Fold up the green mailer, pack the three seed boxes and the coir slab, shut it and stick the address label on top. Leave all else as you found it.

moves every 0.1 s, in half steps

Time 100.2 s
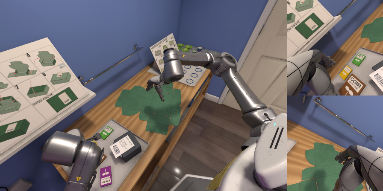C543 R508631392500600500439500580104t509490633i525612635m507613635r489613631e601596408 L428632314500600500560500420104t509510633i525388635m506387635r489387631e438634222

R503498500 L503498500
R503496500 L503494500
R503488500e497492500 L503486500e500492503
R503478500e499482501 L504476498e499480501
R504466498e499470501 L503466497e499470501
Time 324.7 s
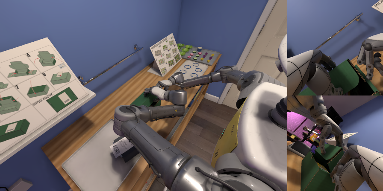C543 R514669429437567460444426464000t522547587i519551634m507547580r489543572e634631433 L503656411458586530570552450048t514478634i525415636m506413635r489416631e477606328

Ri495504500 Lt500496500
Ri495505500 Lt499497500
Ri495505500 Lt499497500
Ri495506501 L497502499t499497500
Ri494506501 L490504499504508502500t499497500
Ri494506501 L486506496506512506500t500494499i500504499m500503500r500503500
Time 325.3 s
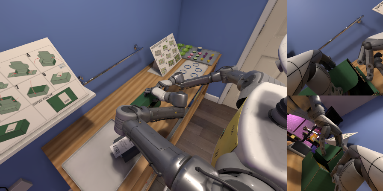C543 R514670430437567460443426464000t523548587i518554635m507547580r489543572e634631432 L502657412454582534566557451046t514477634i525416636m506414635r489417631e476606328

Ri494506500 L492512493508510509500t500494499r500504500
Ri495504500 L500518493509504511500t500494499r500501500e506508503
Ri495503500 L507522492509502511500t499494499i500504500r500501500
L509520492509500511500t499494499m500501500
L509522492t499494499
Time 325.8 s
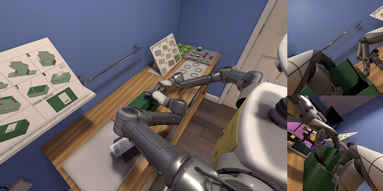C543 R514670429437567460443426464000t523548587i518556636m507547580r489543572e634631432 L502660411449576541559565452043t514476634i525417635m506416635r489418631e477609328

R501498497i495502499 L508520493498500497500t499496500i500503500r500501500
R506490506i496501499 L505506493482500476500t500499500i500501500m500501500e485492490
R512482514 L503492494464500456500t500501500i500499500m500499500r500499500e468474481
R515476519i498500500 L502482496456500447500e464470477
R516474521i500499500 L504484495458500446500i500499500m500499500r500498500e469478478
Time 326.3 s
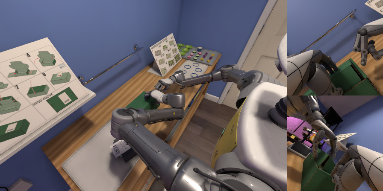C543 R516667432437567460443426464000t523548587i518553635m507547580r489543572e635628433 L504662409469592524572540442047t514478634i525415636m506414635r489418631e473606325

R516464523498506501500 L506494494472502463500t500501500r500498500
R518452527498512504500 L508506493485502481500t500503500i500498500m500499500r500497500
R519446529498516504500i500499500 L508514493492500491500
R518448527498516504500 L506516494493500492500
R511466515 L503522494493500492500m500502499
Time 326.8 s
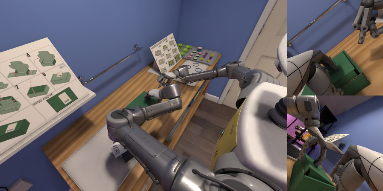C543 R520656440432565466442424471000t523548587i519551634m507547580r489543572e643623433 L507664407488599509577515438052t514480634i525413636m506410636r489415631e471606322

L501528495492500491500
R499498498 L501526497m500503499
L498510497498500497500m500501500
L494462490m500501501e489476497
L490426483m500501501e480454493
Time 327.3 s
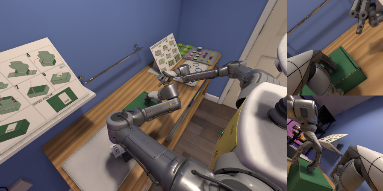C543 R520654441432565466442424472000t523548587i519551634m507547580r489543572e643622433 L507666406493600505577509437052t514480634i525413636m506413635r489415631e470607321

L492434486t500503500i500501500m500502500r500499500
Li500501500
Li500502500
Lt500502500i500501500
hold
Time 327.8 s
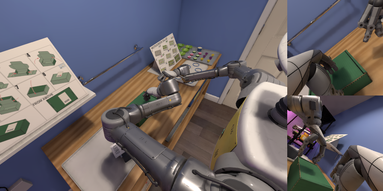C543 R520654441432565466442424472000t523548587i519551634m507547580r489543572e643622433 L505658405493600505577509437053t513483634i525414636m506415635r489414631e468602321

hold
R500496496 L502496496
R500496496 L503496498
hold
hold
hold
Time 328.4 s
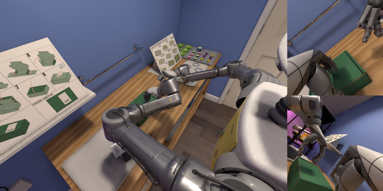C543 R520654440432565466442424472000t523548587i519551634m507547580r489543572e643622433 L506658405493600505577509437053t513484634i525414636m506415635r489414631e468602321

R500498496 L480494465512518500500t501497500i500504500m500503500r500504500
L460490433521538500500t501495500i500505500m500505500r500505500
L446488413526548497500i500505500r500505500e404502357
Re496510498 L447488415526548497500t501496500i500506500m500504500r500505500e413498344
L451490418524548498500t501496500i500505500m500504500r500505500e429500336
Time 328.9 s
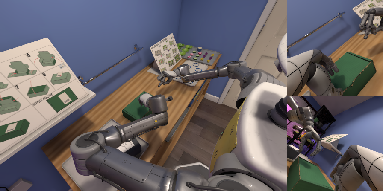C543 R520654440432565466442424472000t523548587i519551634m507547580r489543572e643622433 L495656389498597525552522418041t514479634i525422636m506420635r489421631e451602295

L452490419524548498500m500504500e446508326
L450490420526550497500t499500500m501500500e463504323
L448490417526550497500t500493499i499505499m500501500
L448490417526550497500t500500501i500500499m500501500
L447490420526548497500t500499500i500501500m500501500
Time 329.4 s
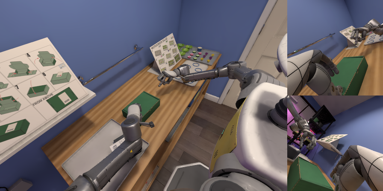C543 R520654440432565466442424472000t523548587i519551634m507547580r489543572e644623433 L483653370514589543514541410034t514474634i525426635m506423635r489423631e443603251

L447492420526548497500i500497500
L446494418526548497500t500502500i500497501m500498501r500498500
L438500416524546498500i500497500m500498500
L429508416522542499500
L425512416521540497500
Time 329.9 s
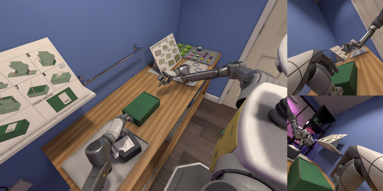C543 R520654440432565466442424472000t523548587i519551634m507547580r489543572e643623433 L469652350533579551480559422039t514477634i525422635m506422635r489421631e450608223

L426512415521538497500
L426512415520538498500
L427512417520540498500
L427512420520540498500
L427512420518540499500
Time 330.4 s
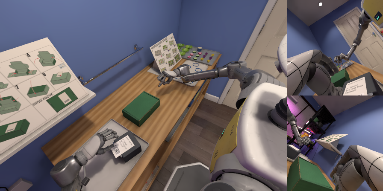C543 R520654440432565466442424472000t523548587i519551634m507547580r489543572e643623433 L450655329552569551458572445039t514477634i525422635m506422635r489421631e451611221

L427512420518540499500
L432516426518538499500
L464548456511524499500
L495578487
L509562500498504501500
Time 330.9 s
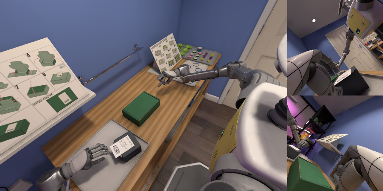C543 R520654440432565466442424472000t523548587i519551634m507547580r489543572e643623433 L440665317562563546449577462039t514477634i525422635m506422635r489421631e450620233

L504524500
hold
hold
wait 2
L502500499
L503500501
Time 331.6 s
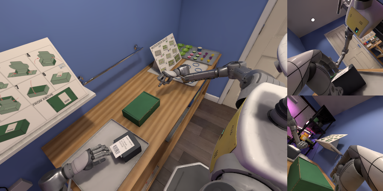C543 R520654440432565466442424472000t523548587i519551634m507547580r489543572e643623433 L441668317562564545448577462039t514477634i525422635m506422635r489421631e450622235

hold
L502498499
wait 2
L525504516
L547508530
R502498499 L547506530
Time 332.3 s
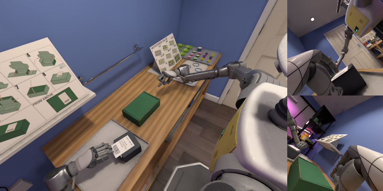C543 R520654440432565466442424472000t523548587i519551634m507547580r489543572e643623433 L445670321562564545448577462039t514477634i525422635m506422635r489421631e451623235

L530500520
L521498513
L519498510
L513498506
hold
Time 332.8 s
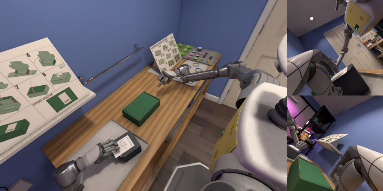C543 R520654440432565466442424472000t523548587i519551634m507547580r489543572e643623433 L451670325562564545448577462039t514477634i525422635m506422635r489421631e451623234

hold
Lt500498500i500501500m500501500r500502500
Lt501494500i500504500m500504500r500505500
Lr500505500
Lt501495500i500504500m500504500r500505500
Lt501496500i500504500m500504500r500505500
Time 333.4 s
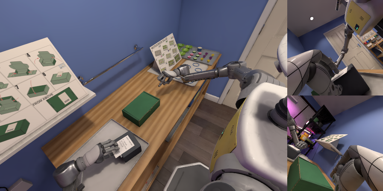C543 R520654440432565466442424472000t523548587i519551634m507547580r489543572e643623433 L451670325562564545448577462029t515471634i525426635m506426635r489427631e451623234

Lt501496500i500504500m500504500r500505500
Lt501496500i500504500m500504500r500505500
Lt501496500i500504500m500504500r500505500
Lt501496500i500504500m500504500r500505500
Lt501496500i500504500m500504500r500505500
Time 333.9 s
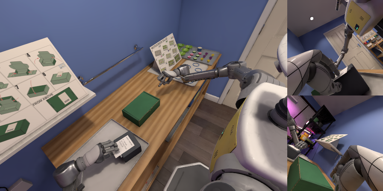C543 R520654440432565466442424472000t523548587i519551634m507547580r489543572e643623433 L451670325562564545448577462016t516465634i525432635m506432635r489435631e451623234

Lt501496500i500504500m500505500r500505500
Lt501496500i500505500m500499500r500505500
Lt501496500i500499500m500499500r500501500
Lt501496500
Lt501496500
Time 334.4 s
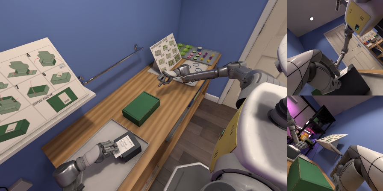C543 R520654440432565466442424472000t523548587i519551634m507547580r489543572e643623433 L451669325562564545448577463010t517459634i525434636m506432635r489438632e451623234

Lt501496500
L502498499t500499500i500502500m500501500
Lt500494498i499505499m500503499r500502499
Lt501492497r500503499
Lt501491497i499506498m500504499
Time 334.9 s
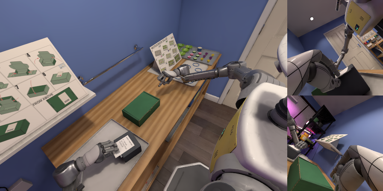C543 R520654440432565466442424472000t523548587i519551634m507547580r489543572e643623433 L451669325562564545448577463005t518455634i524435636m506434635r489437632e451623234

Lt500493498r500503499
Lt500495498i500506498m500504499r500504499
Lt499495498i500506498r500504498
Lt499494498i499507498m500504498
Lt499493498
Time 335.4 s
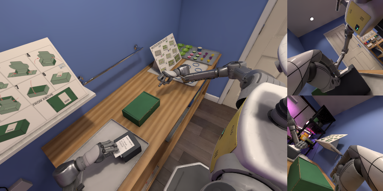C543 R520654440432565466442424472000t523548587i519551634m507547580r489543572e643623433 L451669325562564545448577463002t518453633i525436635m507435635r489438631e451623234

L501500497t500492497i499507498m500504498
Lt499492497r500503499
Lt499493497
Lt499494498
Lt499494498i499507498
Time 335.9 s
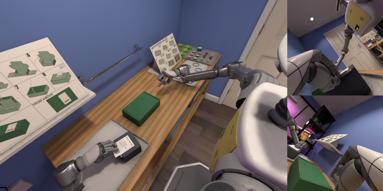C543 R520654440432565466442424472000t523548587i519551634m507547580r489543572e643623433 L451669325562564545448577463000t518452633i525436635m507435635r489438631e451623234

L501498497t499494498
L503486498t499493498
L505474501t499493497
L509468504t498493497i499506498
L510466506t498493497m500502500r500501500
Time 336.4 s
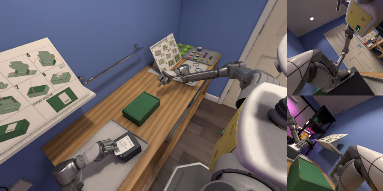C543 R520654440432565466442424472000t523548587i519551634m507547580r489543572e643623433 L452665326562564545448577462000t518451632i524439635m507437634r489441630e450621232

L512466505t498493498
L513464506t498494498
L517464509t498493497
L520462511t498493497i500506498m499503499r500501500
L523460512t498493498
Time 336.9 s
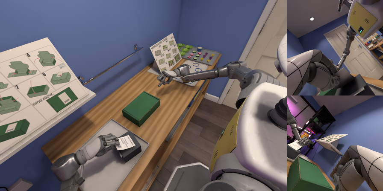C543 R520654440432565466442424472000t523548587i519551634m507547580r489543572e643623433 L455656328562564545448577462000t518451633i524439635m507438634r489441631e450616230

L523460512t497493498
L526462508t497493497m500502499r500501500
L532464503t497493497m500503499
L535464501t497493497
L532468500t497493497r500501500
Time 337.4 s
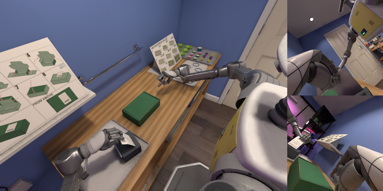C543 R520654440432565466442424472000t523548587i519551634m507547580r489543572e643623433 L463647331562564545448577462000t518451633i525439635m506438635r489442631e449612226

L521478500t497493497
Lt497493497
Lt497492497r500501500
Lt497492497
L504498502500496500500t496492497
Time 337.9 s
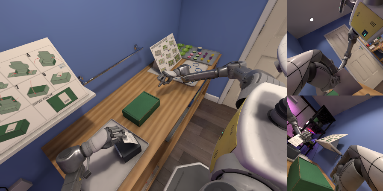C543 R520654440432565466442424472000t523548587i519551634m507547580r489543572e643623433 L465644331562564545448577462000t518452633i525439635m506438635r489443631e450611225

L516496523502476499500t496493497
L529496546504454500500t496493497
L535496558507440500500t496493497
L537494562507438500500t496493498
L537494562507436500500t496493498
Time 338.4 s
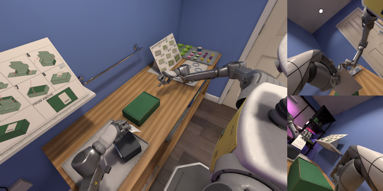C543 R520654440432565466442424472000t523548587i519551634m507547580r489543572e643623433 L471643344541562567465578448000t518452633i525439634m506438634r489443631e455618216

L538494563507436500500t496492497
L539494563507436500500t496492497
L539494565507438500500t496492497
L538494566507436500500t496493497
R495498496 L537494569507436500500t496493497
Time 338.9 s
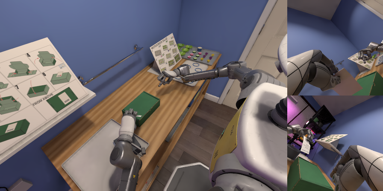C543 R520654440432565466442424472000t523548587i519551634m507547580r489543572e643623433 L478642362500559581497581441000t518452633i525439635m506438635r489443631e474652222

R466494485502502496500 L535496577507440500500t496492497
R436490472503504494500 L536498588505444501500t496492497
R418488466505506493500 L533500594505446501500t496492497e654590665
R416488463505506493500 L534500596505446501500t496492497e633552659
R416486463506506490500 L536500595504448500500t496492497e593518650
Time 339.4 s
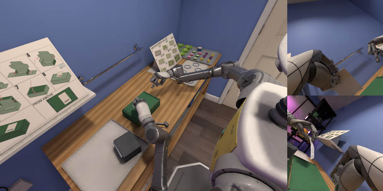C543 R505653434434569470437428472000t523548587i519551634m507547580r489543572e633624436 L485642384461556573524583450000t518452633i525439635m506438635r489443631e509680260

R415486461506506490500 L537498596504448500500t496492497e551490646
R415486461505506493500 L535498597505448501500t496492497i499506498e520468648
R420486465505506493500 L532498592505452501500t496492497e504452640
R449490476 L523496556503470501500t496492497e500462592
L511494519t496492497
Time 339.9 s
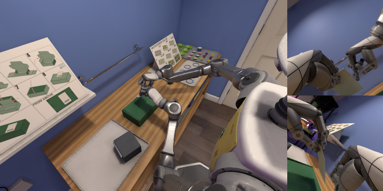C543 R485651427438574475431433473000t523548587i519551634m507547580r489543572e617621440 L491642407434553553541585467000t518452633i525440635m506438635r489443631e516673293

R500494493 Lt496492497
Lt496492497
Lt496492497m500503498
Lt496492497
R500500500 Lt496492497
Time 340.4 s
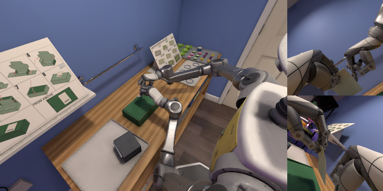C543 R485651426438574475431433473000t523548587i519551634m507547580r489543572e617621440 L492642407434553553542585467000t518452633i525440635m506438634r489443631e516673294

L498498497t496492497
R499498498 Lt496492497
Lt496492497
Lt496492497
R501498497 Lt495492497
L499506498t495492497e489498501
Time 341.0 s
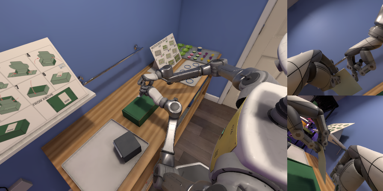C543 R485651427438574475431433473000t523548587i519551634m507547580r489543572e617621440 L491642407434553553542585467000t518452633i525440635m506438634r489443631e516673294

L494520501502498499500t495492497e473492502
L489532501503498498500t495492497e461488500
L488534502503498498500t495492497e457486502
L489534501502498499500t495492497e468488500
L492534502t495492497e486494499
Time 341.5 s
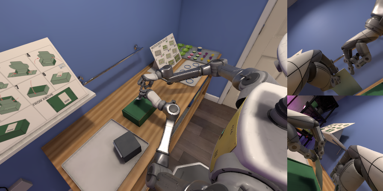C543 R485651427438574475431433473000t523548587i519551634m507547580r489543572e617621440 L489650408433553553543585470000t518452633i525440635m506438634r489443631e507671293

L499532498t495492497e497502495
L507526492t495492497e503506494
L512518489t495492497
L514516488t495492497
R493504488 L514516488t495492497
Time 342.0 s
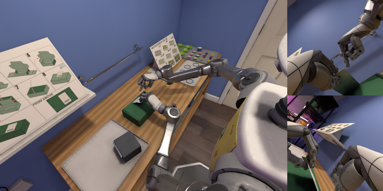C543 R485651427438574475431433473000t523548587i519551634m507547580r489543572e617621440 L490657407433553553543585469000t518452633i525440635m506438634r489443631e508672291

R480514472 L513518486t495492497
R470522460 L511518487t495492497
R468524456 L512518489t495492497m500502499
R476518466 L510512490t495492497
R489508481 Lt495492497
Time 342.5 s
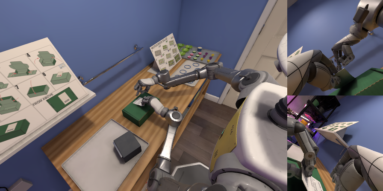C543 R479656419438574475431433473000t523548587i519551634m507547580r489543572e611627438 L493661404433553553543585469000t518452633i525440635m506438634r489443631e510674288

Lt495492497
L502498499t495492497
Lt495492497
Lt495492497
Lt495492497
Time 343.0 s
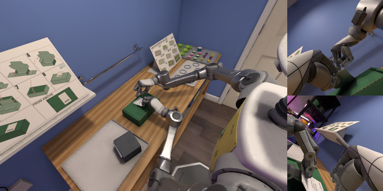C543 R478656418438574475431433473000t523548587i519551634m507547580r489543572e611627438 L494662404433553553543585469000t518452633i525440635m506438634r489443631e510674288

R501496497 Lt495492497
L500496496t495492497
Lt495492497
Lt495492497
Lt495492497
R501500497 Lt495492497
R501514497 Lt495492497
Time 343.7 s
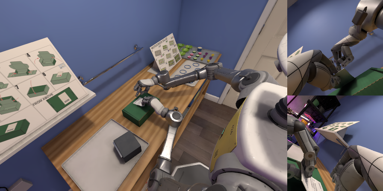C543 R478656418438574475431433473000t523548587i519551634m507547580r489543572e611627438 L494661404433553553543585469000t518452633i525439635m506438634r489443631e510674288

R502528499 Lt495492497
R504536500 Lt495492497i498507497
R504534502 Lt495492497
R503528501 Lt495492496
R501522497 Lt495492497
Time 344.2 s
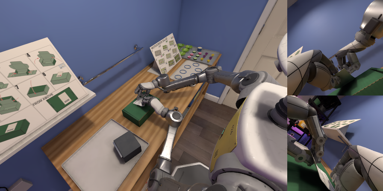C543 R479665419438574475431433473000t523548587i519551634m507547580r489543572e611633435 L494661404433553553543585469000t518452633i524440634m506438634r489443631e510674288

R501518497 Lt495492497
R501518497 Lt495492497
R501518497 Lt495492497
R501516497 Lt496494498i500505499
R501514497 Lt499498499i500502499m500501500
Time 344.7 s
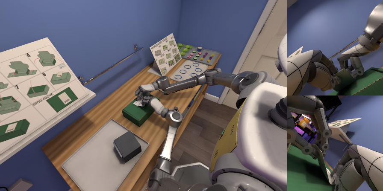C543 R479669419438574475431433473000t523548587i518553635m507547580r489543572e610636434 L494661404433553553543585469000t518452633i524440634m506438634r489443631e510674288

R499512498 Lt500500499i500499500m500499500
Lt500500499r500499500
Li500498500m500498500r500498500
Ri500497499 Lt500499500i500498500m500498500
Lt500501500i500496500m500496500r500496500
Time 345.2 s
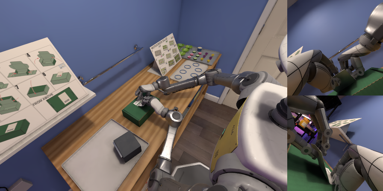C543 R479669419438574475431433473000t523548587i518554635m507547580r489543572e610636433 L494661404433553553543585469001t518455633i524438634m506437634r489442631e510674288

Ri501497499 Lt499509500i500492501m500493501r500491500
Ri501496499 Lt498513500r500490500
Lt498514500
Lt498511500i500499500
Ri500495498 Lt499507500i500501500m500501500
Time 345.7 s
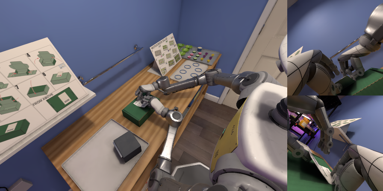C543 R479669419438574475431433473000t523548587i519554635m507547580r489543572e610636433 L494661404433553553543585469024t515470634i524431635m506430635r489431631e510674288

hold
Ri501494498 Lt500501500
Ri500496499 Lt500499500
Ri501495499 L499496498t500498500
Ri501494498 Lt500497500
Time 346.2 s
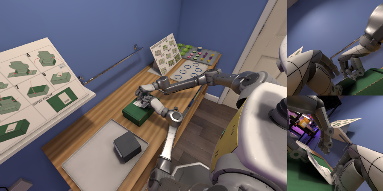C543 R479669419438574475431433473000t523548587i518554635m507547580r489543572e610636433 L494661404433553553543585470025t515472634i524432635m506431635r489431631e510674288

Ri501493498 Lt500497500
Lt500497500
Ri501493497 Lt500497501
L499498498
Ri501492497
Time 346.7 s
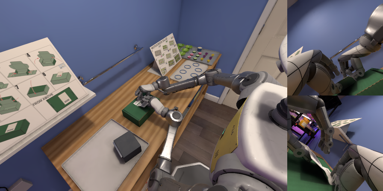C543 R479669419438574475431433473000t523548587i518553635m507547580r489543572e610636433 L494661404433553553543585469021t515468634i524432635m506431635r489431631e510674288

Ri502491497 Lt500499500
Ri502490496 Lt500499500
Ri501492497 L501500497
L507500492
Ri501491497 L514498485
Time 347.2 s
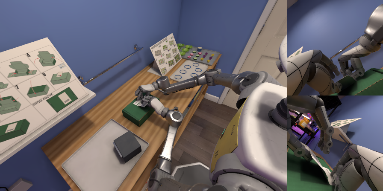C543 R479669419438574475431433473000t523548587i518553635m507547580r489543572e610636433 L494661403433553553543585469019t516467635i524432635m506431635r489431631e510674288

L518498483
L519498485t500501499
Ri501492497 L517500486
L519500485
Ri501493497 L521500481e507504492
